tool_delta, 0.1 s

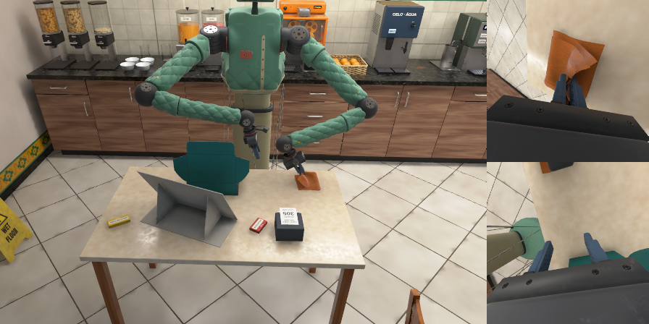R 81 963 1605, 30 95 -2, -4 -1 -100, 60. L 326 1073 1580, 53 85 -2, -85 53 3, 9. Base. Camera 1136, 0 54 84, 100 -1 0

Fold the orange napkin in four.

R500500500 L500518517500500500491 B500500500
